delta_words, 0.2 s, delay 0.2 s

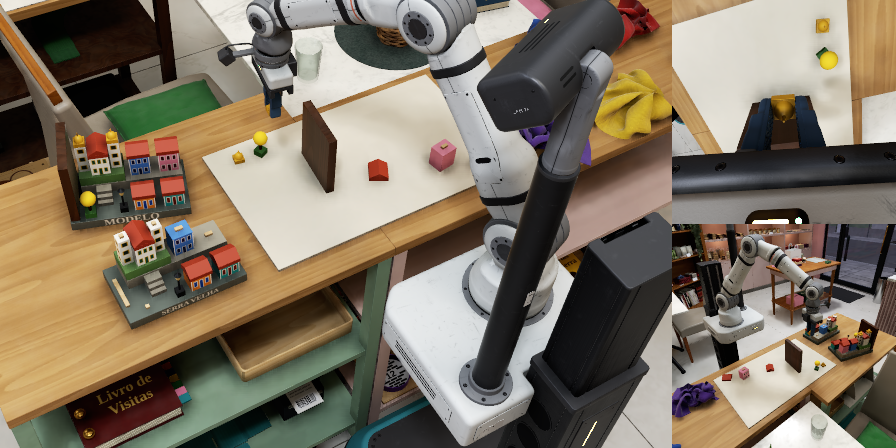R -66 1223 1330, 1 100 0, -37 0 93, 21. Base. Camera 1437, 4 76 64, 100 -5 0

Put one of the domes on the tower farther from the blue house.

R left 71 up 4 near 76 ccw 2 close 21 B500500500
